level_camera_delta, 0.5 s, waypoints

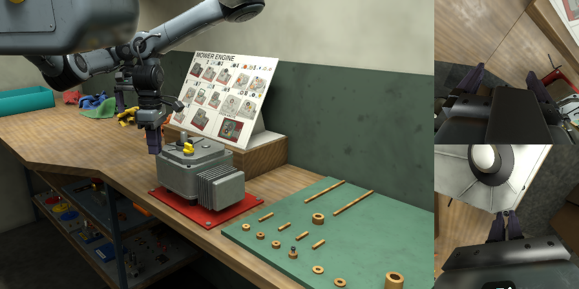R -193 376 1018, -1 100 0, -24 0 -97, 13. L -304 328 1286, 0 100 0, 94 0 -35, 94. Base. Camera 521, -1 34 94, 100 4 0

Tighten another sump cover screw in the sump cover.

R502500492500408500494 L500500500 B500500500
